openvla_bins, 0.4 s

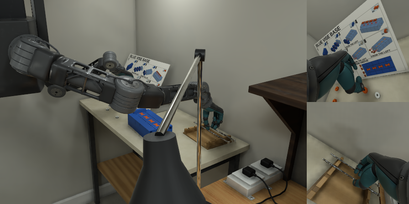R 262 112 1266, -1 94 34, 87 -17 47, 18, tips 15 30 124, 24 63 126, 6 63 126, -10 40 66. L -145 -72 1580, 5 91 41, -55 37 -75, 14, tips 18 -27 106, 17 -68 107, 6 -43 75, -10 -40 66. Base. Camera 595, 0 -94 -34

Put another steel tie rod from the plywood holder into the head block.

128 128 128 128 128 128 47 128 128 128 128 128 128 128 128 128 128 128 128 128 128 128 128 128 128 37 128 128 128 128 128 128 128 128 128 128 128 128 128 128 128
